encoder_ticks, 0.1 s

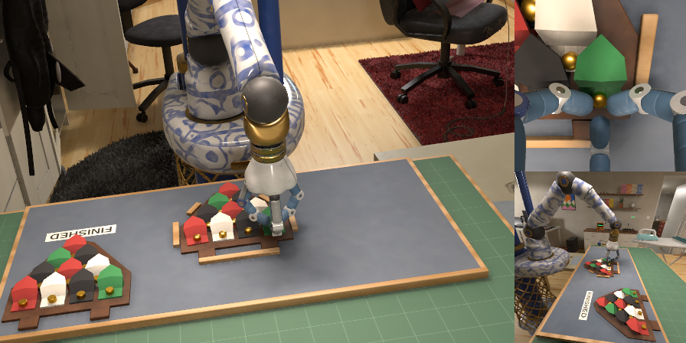R joints 0 38 9 94 -6 52 -48, 539 61 33, -6 0 -100, 50 86 -3, 14, tips 0 -15 132, 13 8 132, -13 7 132. Torso joints 529. Base. Camera 1541 -43 707, -87 7 -49, 12 99 -8
2047,2479,2155,3123,1975,2638,1502,14,0,-15,132,13,8,132,-13,7,132,529,0,0,2048

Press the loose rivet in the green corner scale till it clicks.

2042,2449,2152,3168,1968,2586,1513,18,0,-17,132,15,8,132,-14,8,132,528,0,0,2048
